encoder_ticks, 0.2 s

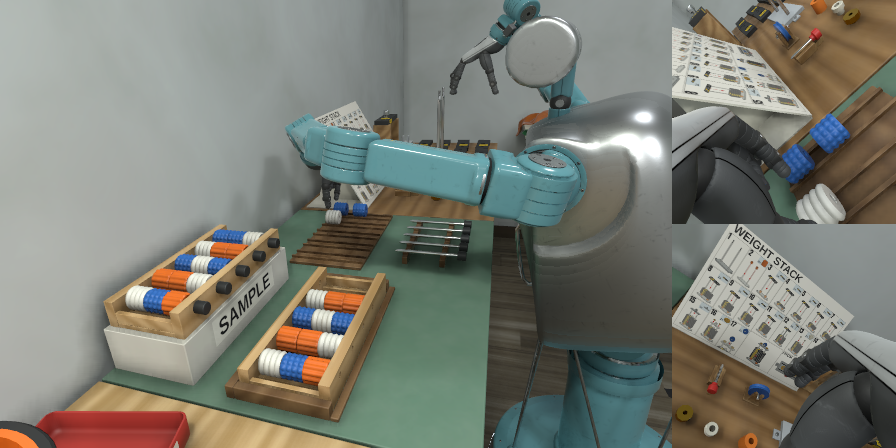R joints 138 60 -56 117 98 -116 57, 440 -282 317, 0 0 -100, 100 0 0, 96, tips 15 -12 123, 21 106 124, 4 106 125. L joints 122 26 -103 66 127 -58 -41, 669 89 80, 0 0 -100, -30 96 0, 28, tips 15 -17 124, 15 -76 125, 6 -43 74. Torso joints 107. Base. Camera -10 939 447, 58 -73 -37, -80 -60 -7
3618,2733,1411,3375,3167,734,2697,96,15,-12,123,21,106,124,4,106,125,3440,2341,877,2798,3492,1384,1580,28,15,-17,124,15,-76,125,6,-43,74,107,0,0,2048

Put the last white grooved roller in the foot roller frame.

3618,2733,1411,3375,3167,734,2697,96,15,-12,123,21,106,124,4,106,125,3418,2343,874,2806,3475,1403,1577,28,15,-16,124,15,-76,125,6,-44,73,107,0,0,2048
